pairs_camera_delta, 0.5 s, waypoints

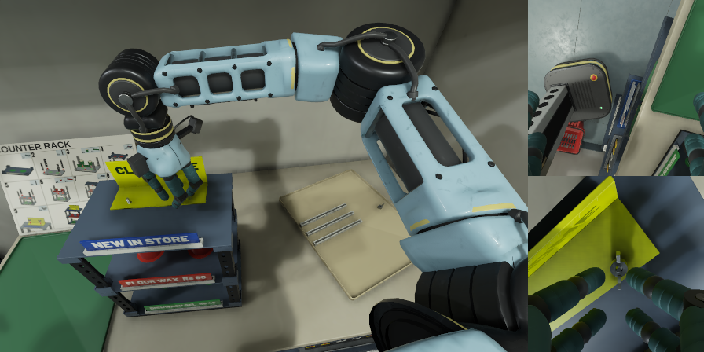R -169 32 476, -1 69 72, 83 41 -38, 15, tips 19 -16 131, 19 16 131, -19 16 131, -19 -16 131. L -488 365 277, 8 69 72, -38 -65 66, 112, tips 19 66 131, 19 -66 131, -19 -66 131, -19 66 131. Base. Head -32 44. Camera 1577, 0 -72 -70

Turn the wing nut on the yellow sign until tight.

R: position x=+24 y=-2 z=-1 rotation rx=+0.7 ry=-54.3 rz=-57.5 thumb thumb_x=+0 thumb_y=+0 thumb_z=+1 index index_x=+0 index_y=-1 index_z=+0 middle middle_x=+0 middle_y=+0 middle_z=+0 ring ring_x=+0 ring_y=+0 ring_z=+0 | L: position x=+0 y=+0 z=+0 rotation rx=+0.0 ry=+0.0 rz=+0.0 thumb thumb_x=+0 thumb_y=+0 thumb_z=+0 index index_x=+0 index_y=+0 index_z=+0 middle middle_x=+0 middle_y=-1 middle_z=+0 ring ring_x=+0 ring_y=+0 ring_z=+0 | base forward=+0 left=+0 turn_left=+0.0
